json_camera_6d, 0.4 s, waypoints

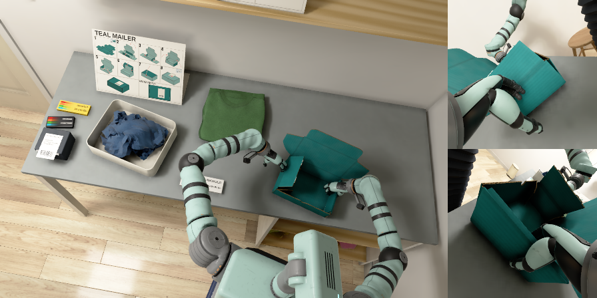R 462 194 1569, -6 43 90, -93 -35 10, 12, tips 12 20 106, 17 43 103, 4 46 103. L 217 79 1545, 12 49 87, -93 -25 27, 60, tips 13 2 104, 17 -73 106, 4 -67 105. Base. Camera 1496, 5 -43 -90
{"right": {"position": [0.462, 0.194, 1.569], "rotation": [-0.357, 0.836, -0.418, -0.932, -0.346, 0.104], "gripper": 0.012, "thumb": [0.012, 0.020, 0.106], "index": [0.017, 0.043, 0.103], "middle": [0.004, 0.046, 0.103]}, "left": {"position": [0.217, 0.079, 1.545], "rotation": [-0.351, 0.837, -0.420, -0.928, -0.252, 0.273], "gripper": 0.060, "thumb": [0.013, 0.002, 0.104], "index": [0.017, -0.073, 0.106], "middle": [0.004, -0.067, 0.105]}, "base": [0.000, 0.000, 0.000]}

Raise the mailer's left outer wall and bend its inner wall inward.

{"right": {"position": [0.453, 0.192, 1.570], "rotation": [-0.355, 0.836, -0.420, -0.934, -0.339, 0.115], "gripper": 0.000, "thumb": [0.015, 0.049, 0.096], "index": [0.017, 0.038, 0.101], "middle": [0.004, 0.046, 0.103]}, "left": {"position": [0.226, 0.084, 1.546], "rotation": [-0.360, 0.833, -0.420, -0.926, -0.264, 0.269], "gripper": 0.081, "thumb": [0.013, 0.002, 0.105], "index": [0.018, -0.095, 0.101], "middle": [0.003, -0.112, 0.095]}, "base": [0.000, 0.000, 0.000]}
